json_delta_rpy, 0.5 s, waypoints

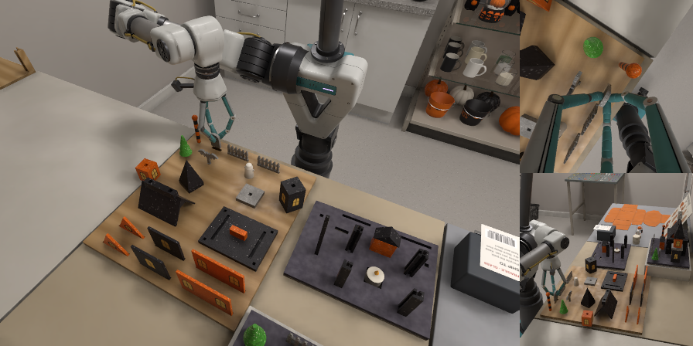R 307 -226 61, 0 0 -100, -100 0 0, 4, tips 0 -12 199, 4 5 197, -6 5 197. Base. Camera 859 198 651, -60 -30 -74, -46 89 1

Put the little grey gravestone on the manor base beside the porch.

{"arm": {"position": {"x": 14.2, "y": 54.7, "z": 82.7}, "rotation": {"roll": 0.0, "pitch": 0.1, "yaw": 0.0}, "grip": 0.00, "thumb": {"thumb_x": 0.0, "thumb_y": 9.0, "thumb_z": -3.2}, "index": {"index_x": -7.5, "index_y": -7.0, "index_z": -4.0}, "middle": {"middle_x": 6.1, "middle_y": -5.3, "middle_z": -2.8}}, "base": {"forward": 0.1, "left": -0.3, "turn_left": 0.0}}
